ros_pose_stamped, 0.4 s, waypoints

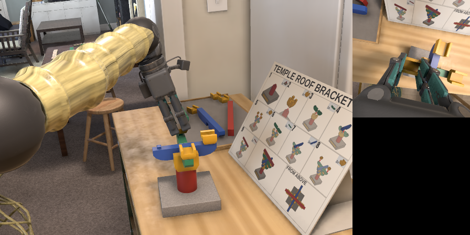R 630 -292 182, 29 -5 -95, -16 -99 0, 33. Camera 400 -1163 560, 23 90 -38, 96 -28 -7
pose: {position: {x: 0.6295, y: -0.2921, z: 0.1822}, orientation: {x: 0.985, y: -0.080, z: 0.150, w: 0.013}}
gripper: {position: 0.0333}

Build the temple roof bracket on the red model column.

pose: {position: {x: 0.6296, y: -0.2928, z: 0.1766}, orientation: {x: 0.985, y: -0.080, z: 0.150, w: 0.013}}
gripper: {position: 0.0255}
